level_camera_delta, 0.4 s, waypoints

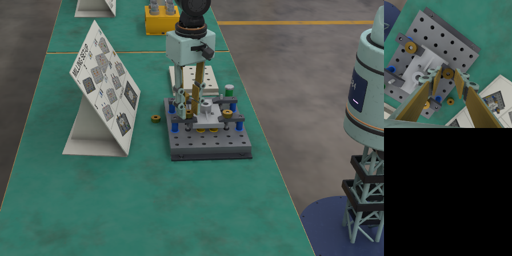R 18 804 1495, 1 100 0, -83 0 -56, 38. Camera 904, 2 50 86, 100 -3 0

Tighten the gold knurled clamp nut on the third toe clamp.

R500500500500426501500
